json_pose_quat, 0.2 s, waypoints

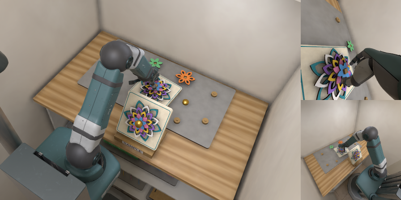R 623 33 89, 15 -28 -95, 90 44 1, 31, tips 15 15 125, 15 79 126, 7 43 74. Base. Camera -218 -365 1209, 53 26 -81, 52 -85 7
{"arm": {"position": [0.623, 0.033, 0.089], "rotation": [0.140, 0.523, 0.837, -0.080], "gripper": 0.031, "thumb": [0.015, 0.015, 0.125], "index": [0.015, 0.079, 0.126], "middle": [0.007, 0.043, 0.074]}, "base": [0.000, 0.000, 0.000]}

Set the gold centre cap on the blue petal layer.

{"arm": {"position": [0.627, 0.014, 0.105], "rotation": [0.124, 0.556, 0.819, -0.076], "thumb": [0.015, 0.014, 0.125], "index": [0.014, 0.079, 0.125]}}
